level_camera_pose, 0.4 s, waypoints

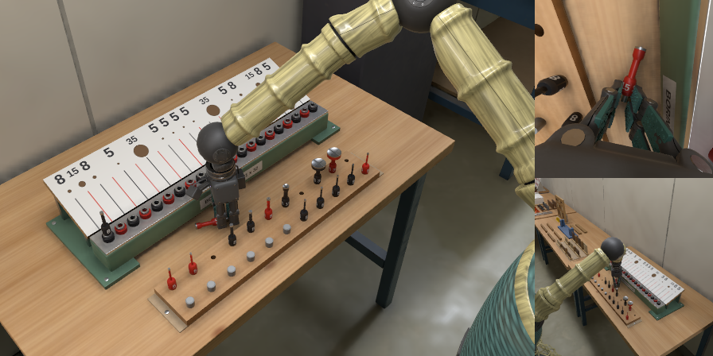R -93 1024 907, 3 100 1, -30 0 95, 16. Base. Camera 1043, 0 70 71, 100 0 0
R477756477503600501470500595016 B500500500

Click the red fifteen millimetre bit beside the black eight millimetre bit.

R477751477503600501465500594000
